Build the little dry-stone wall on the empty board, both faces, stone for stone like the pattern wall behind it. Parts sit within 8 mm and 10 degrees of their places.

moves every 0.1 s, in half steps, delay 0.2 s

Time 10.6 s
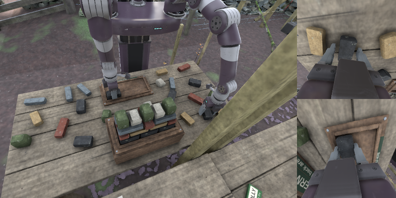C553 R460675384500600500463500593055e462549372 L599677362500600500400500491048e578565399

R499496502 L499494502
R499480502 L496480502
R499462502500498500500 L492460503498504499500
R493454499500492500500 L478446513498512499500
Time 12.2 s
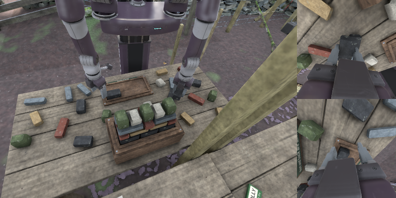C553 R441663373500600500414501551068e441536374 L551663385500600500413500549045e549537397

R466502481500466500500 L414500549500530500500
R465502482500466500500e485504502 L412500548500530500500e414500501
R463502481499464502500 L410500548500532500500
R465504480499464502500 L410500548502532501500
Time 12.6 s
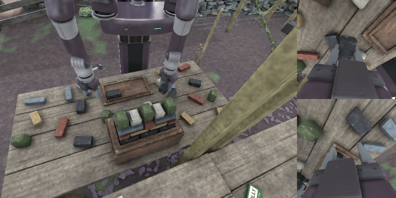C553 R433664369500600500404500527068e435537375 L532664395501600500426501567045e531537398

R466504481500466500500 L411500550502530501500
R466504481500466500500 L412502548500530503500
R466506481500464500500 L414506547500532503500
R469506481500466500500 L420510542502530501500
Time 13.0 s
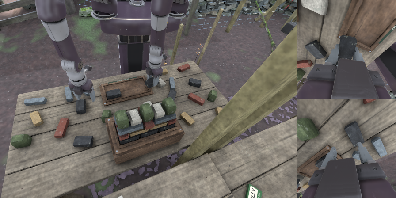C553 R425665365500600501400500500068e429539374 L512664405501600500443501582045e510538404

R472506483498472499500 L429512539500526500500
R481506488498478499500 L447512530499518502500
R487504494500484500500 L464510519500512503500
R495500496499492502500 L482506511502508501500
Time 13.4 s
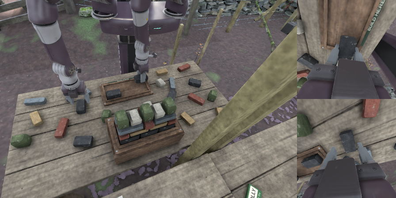C553 R419667361501600501402501478068e424541374 L496667413501600499460501591045e495540413

R500498500
hold
hold
hold
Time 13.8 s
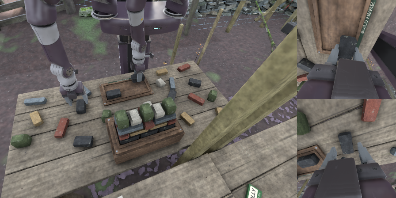C553 R418668361500600500403500475068e424542374 L494668414500600500463500593045e493541414

hold
R503498503 L502496504
R505498504
hold
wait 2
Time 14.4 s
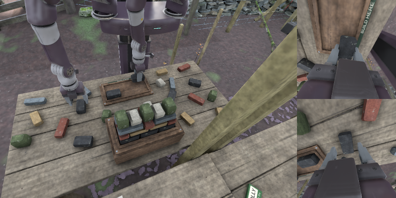C553 R419668361500600500403500475068e424542374 L494668414500600500463500593045e493541414

L499508502
L497518500
L498520499500498500500
L500518500
L503514503
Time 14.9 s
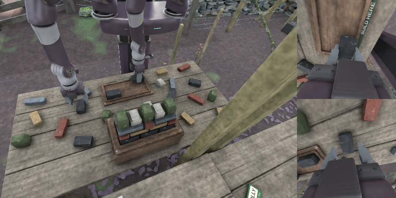C553 R419668361500600500403500475068e424542374 L493671414500600500463500593045e492545414

L503512503499500502510
L500508503500500500506
L500502503500500500500
hold
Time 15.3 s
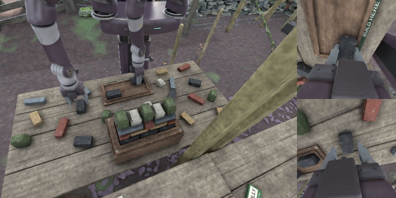C553 R419668361500600500403500475068e424542374 L493675414500600500462500593055e492548413

L502494501
L503480503
L504464501
Re501502508 L515454495500494500500e504476501
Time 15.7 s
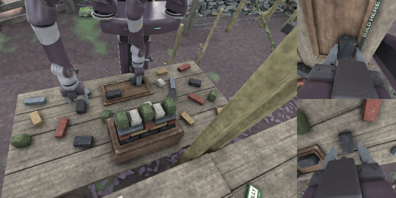C553 R419668361500600500403500475068e424542374 L493674414500600500462500593051e492546414

L532450488500486500517e532452485
L554462478500476500500e555462474
L569478470500468500500
L577490467500466500500
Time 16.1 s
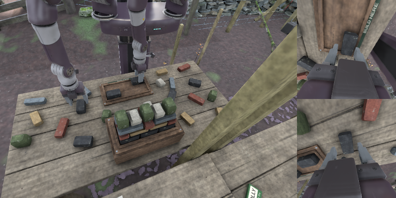C553 R418668361500600500403500475068e424542375 L498664412500600500456500590068e499537411

L579494465500466500500
L579500465500464497500
L579502465500464497500
L580504467498466499500
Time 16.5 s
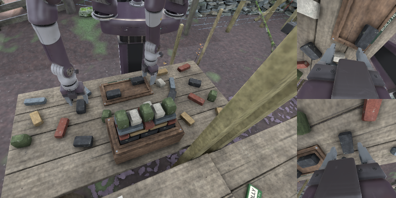C553 R419668361500600500403500475068e424542375 L514662404499600500435499576068e516536402

L579504465498466499500
L579506465500466500500
L579510465500466500500
L570512469498468499500
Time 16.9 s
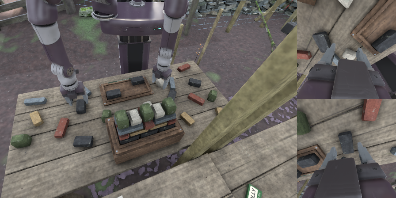C553 R419668361500600500403500475068e424542375 L532663396500600500417500556068e534537398

L559512472498472499500
L544512480498480499500
L530510487498486499500
L515504495
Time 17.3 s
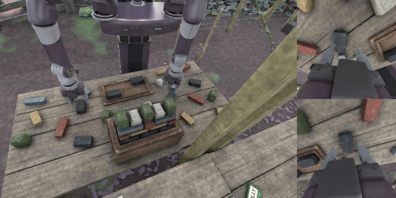C553 R419668361500600500403500475068e424542375 L546666390500600500407500537068e546540396

L506500500
hold
hold
L502520501
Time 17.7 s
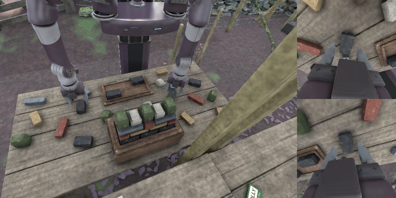C553 R419668361500600500403500475068e424542375 L549667388500600500406500533068e548541396

L502538501
L502540501
L502534501
L502526501
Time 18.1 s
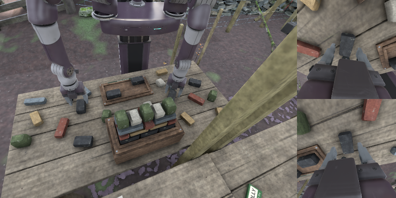C553 R419668361500600500403500475068e424542375 L549672388500600500406500533068e548547394

L500516503
L500508503
hold
hold
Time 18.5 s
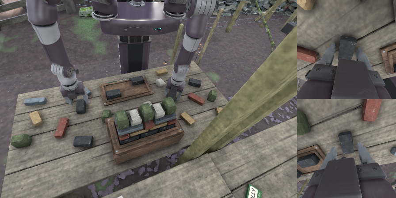C553 R419668361500600500403500475068e424542375 L549678388500600500406500533068e548551394

L502498501500500500468
hold
hold
hold
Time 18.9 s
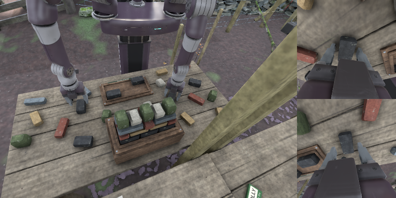C553 R419668361500600500403500475068e424542375 L549678388500600500406500533054e548551394

L500496503
L495480503500502500500
L487464502500506500500
L462458504500516500500
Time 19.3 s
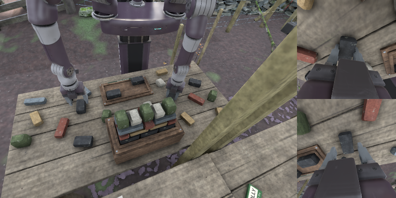C553 R419668361500600500403500475068e424542375 L549677388500600500406500533045e547550394

L435458504500524500500
L414464504500532500500
L400472505502536501500
L395476504502538501500
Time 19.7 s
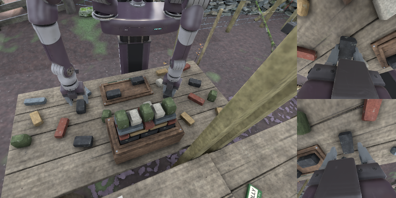C553 R419668361500600500403500475068e424542375 L538669388500600500411501546045e535542395

L395480504500538500500
L395482504499538502500
L395484504500538500500
L394486502500538500500
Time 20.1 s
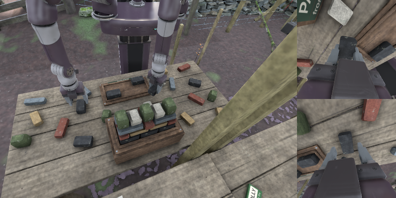C553 R419668361500600500403500475068e424542375 L515665390500600500427500569045e515539400

L393490504499536502500
L401496506499532502500
L417502507500530500500
L441506504500522500500
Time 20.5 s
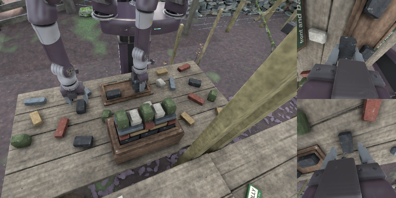C553 R419668361500600500403500475068e424542375 L492663390501600500448500586045e500539407

L460506502500514503500
L480502501500508503500
hold
hold
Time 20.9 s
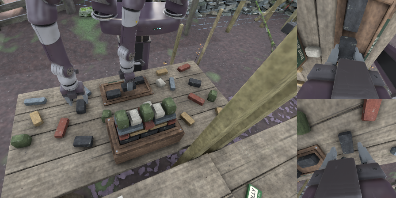C553 R419668361500600500403500475068e424542375 L480664391500600500462500592045e494542410

hold
R500516503 L502516501
R499534502500498500500 L502534501
R499538502 L502538501
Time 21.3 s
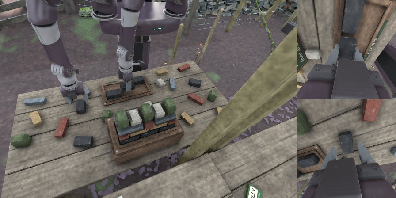C553 R419669361500600500403500475068e424543374 L480666391500600500462500593045e494543410

R502530501 L502530501
R503522503 L502522504
R502514504 L500514503
R500506503
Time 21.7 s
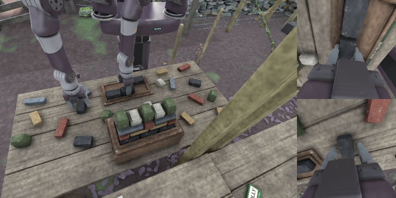C553 R418677361500600500403500474068e424551373 L480674391500600501462500593045e493550408

L502498501
R502498501
R503498503500500500468 L502500501500500500510
L502500501500500500506
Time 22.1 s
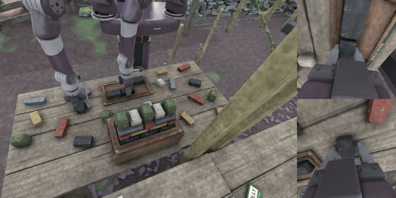C553 R418678361500600500403500474068e424552373 L479675391500600500462500593045e493551408

hold
L502498504
R502494501 L502494504
R500480503500504500500 L502478501
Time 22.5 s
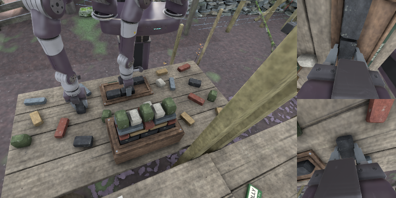C553 R418678361500600500403500474045e424552373 L480675391500600500462500593051e493552408

R503462505500508500500e497486500 L506460502e511468512
R514452512499516502500e506456508 L525448508500504500500
R524448521500526500500 L549446517500510500517
R535454530500532500500 L575460524500514500500
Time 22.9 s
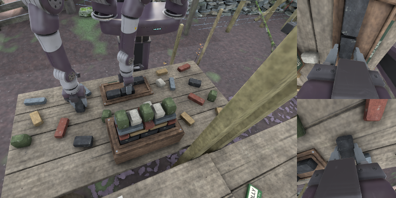C553 R419672362500600500402500481045e425546374 L482668391500600500463500593051e495545410

R544464538500536500500 L598480528500516500500
R549472541500538500500 L607492530500518500500
R551480545500538500500e534482501 L608496531500518500500e573490495
R553484549501538498500e533488489 L608500534500518500500e589498511
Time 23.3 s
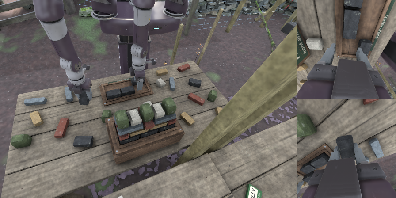C553 R428664369500600500400500507045e431537376 L501662396500600500475500597068e506536407

R554488548500536497500e516492490 L607500533500518500500e594502530
R553492546498536499500e514498493 L607500530501518498500e597504538
R554494548500538500500e518500495 L607500530501518498500e596504539
R554494548502538501500 L607500527501518498500
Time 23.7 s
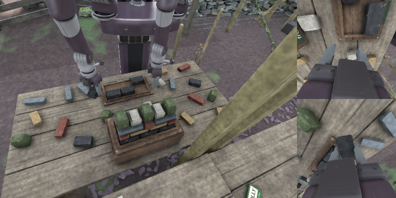C553 R440662379501600499406501535045e439535374 L525663403499600500488500599068e526536411

R557494547502538501500 L608500529498518499500
R554494548500538500500 L608500529498518499500
R553496549500536500500 L608500529500518497500
R553498546500536500500 L607500527500518497500
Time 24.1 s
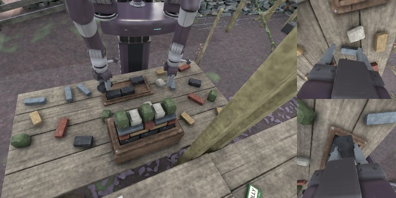C553 R452661389500600500421500561045e453536373 L548663409499600500502500600068e547537417

R553498546500538497500 L609502527500518497500
R554500548500538497500 L609504527501518498500
R551504548501536498500 L607506527501516498500
R547506544501534498500 L598510525500516497500
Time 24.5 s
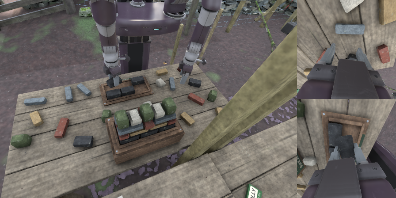C553 R463662398500600499441500581045e471539377 L571664416499600500515500599068e568537422

R539506537500528500500 L585512522500514497500
R527508527500522500500 L563510516500510497500
R517506517500514497500 L542508510500506497500
R508502509500506497500 L520504504500504497500
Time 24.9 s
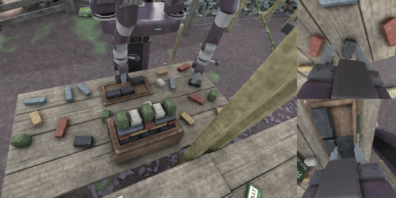C553 R472664406499600500460500592045e487542383 L590666421499600500525500597068e584540426

hold
hold
hold
hold
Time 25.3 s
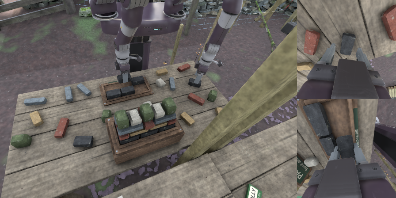C553 R473664407500600500462500593045e489543384 L592667421500600500527500596068e585541427

hold
R497498500
R496500499 L497498500
hold
hold
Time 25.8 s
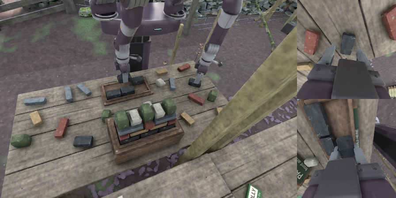C553 R473664407500600500462500593045e488543384 L592667421500600500527500596068e585541427

R499496502
hold
R499508502500502500500 L497510503
R500528500 L499528507
R500538500 L499538507
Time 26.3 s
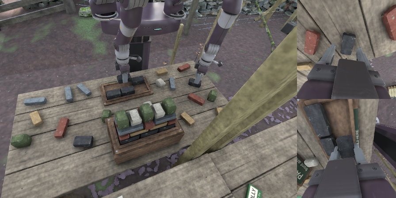C553 R473665407500600500462500593045e488544384 L592667421500600500527500596068e585542427

R500536503 L499536504
R499526502 L499528502
R497518503 L499520502
R497510503 L499510502
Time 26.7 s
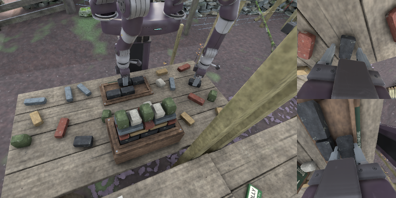C553 R474673407500600500463500593045e489553383 L592675422500600500527500596068e585550428

hold
L499500502
hold
R500500500500500500510 L497498500500500500468
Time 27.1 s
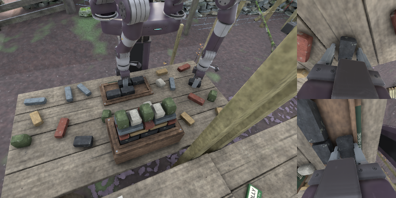C553 R473675407500600500463500593045e490555383 L592678422500600500527500596068e585552428

R500500500500500500506
hold
hold
R496488502 L496490502
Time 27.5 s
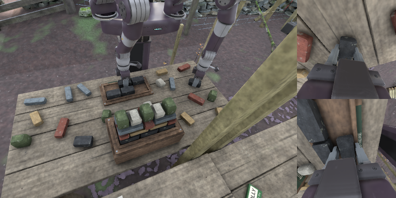C553 R474675407500600500463500593051e490555383 L592678422500600500527500596045e585551428

R496470502 L492474501500498500500
R492454491500502500500 L477462496500494500500
R481446470500504500500 L453458490500490500500
R465454446500506500517 L428464485500486500500
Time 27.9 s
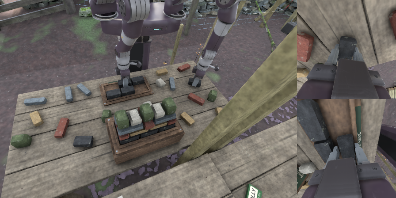C553 R473671406500600500463500593051e488548383 L591675422500600500525500597045e583547427

R451472422500508500500 L412472481500482500500
R445488409500508500500 L405478480500482500500
R444496403500508500500 L404484479500482500500
R446500401500510500500 L404486479500480500500
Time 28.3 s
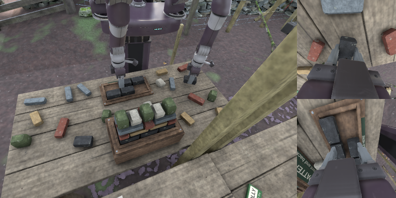C553 R466663393500600500467500595068e468537376 L576668418501600500514500599045e567541425

R448500401499510502500 L405488480499480502500
R451500401499510502500 L405488480499480502500
R455500399499510502500 L404488479500480503500
R458502396499508502500 L405488478500482503500
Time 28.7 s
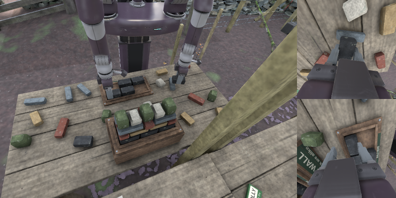C553 R454663372500600500474500597068e453536373 L554665412501600500500500600045e549539422

R462502395500508500500 L407490479499482502500
R465500395500510500500 L407490479499480502500
R471500394497510500500 L405490478499480502500
R475502392497508500500 L404494479500482500500
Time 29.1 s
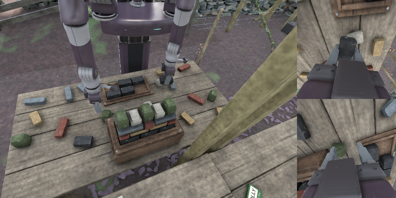C553 R445663349500600501480499598068e445540370 L533663407501600500485500599045e532537417

R476504394499508502500 L404496479500482500500e413498463
R478508401499508502500 L411500480499482502500e418502463
R482514409497508500500 L421506484499484502500
R486516431497506500500 L438510488499486502500
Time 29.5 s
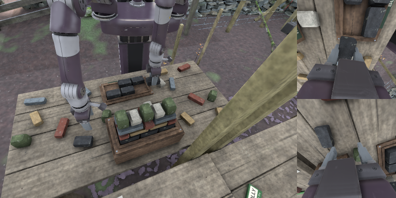C553 R439664326500600501487499599068e442553366 L512661402501600500471500596045e514536412

R491510452 L456508493499490502500
R496508475499502502500 L476504497499494502500
R498502490 L490500499
hold
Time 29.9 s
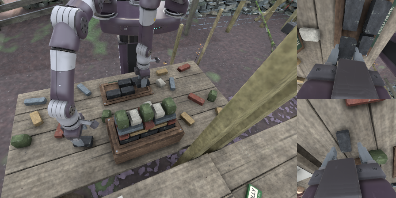C553 R435667312501600501491499600068e441567366 L500664399500600500463500593045e506539412

hold
hold
hold
hold
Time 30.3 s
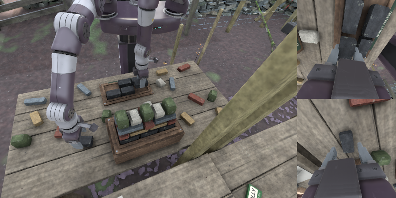C553 R435667311500600501491499600068e441568366 L499664399500600500462500593045e506539412

R503496505 L503498503
hold
R503496503 L503496503
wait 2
R498516506 L502516501
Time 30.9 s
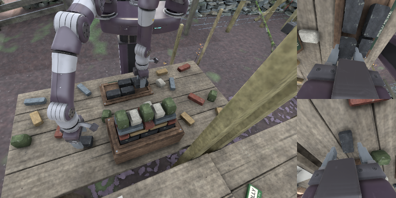C553 R435667311500600501491499600068e442567366 L499664399500600500462500593045e506539412

R495534506 L502536501
R498540506 L502538501
R500532503497500500500 L500530503500500500500
R502522504 L500522503
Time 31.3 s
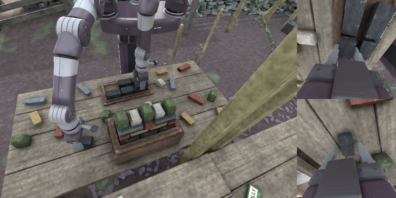C553 R435673312500600501491499600068e441574367 L499671398500600500462500593045e506545410

R502514504 L500514503
R500506503 L502506501
hold
L502498501
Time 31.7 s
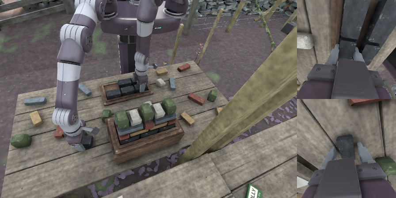C553 R435678312500600500491500600068e441579368 L499675398500600500462500593045e505549410

R502498501500500500468 L502500501500500500510
L502500501500500500506
hold
R502496504
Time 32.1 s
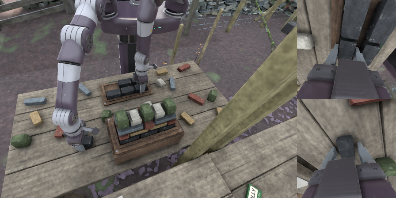C553 R434678312500600500491500600045e441579368 L499675398500600500462500593052e505549410

R502492504 L502496504
R501478508 L502478504
R500462516 L506460502
R496454541500496500500 L524450500500508500500
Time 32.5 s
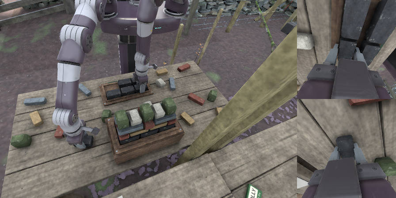C553 R434677312500600500491500600045e441576367 L499673398500600500462500593051e505547410

R494456570502494501500 L548450497500516500510
R492464591502492501500 L576464492500524500500
R490474606502490501500 L597482490500532500500e582484489
R491480610503490500500 L607494488500534500500e595498498
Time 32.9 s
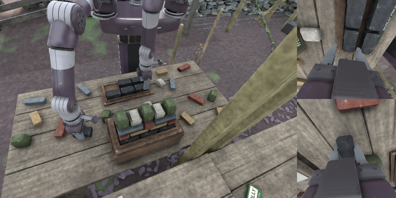C553 R433669325500600499487501599045e439555367 L509664397500600499473500596061e514538409

R494484612503490500500 L610500487500534500500e595504501
R500486612500490500500 L608502486502534501500
R507486610500490500500 L608502486502534501500e591508490
R517486608503490500500 L610504485500534500500e593510510
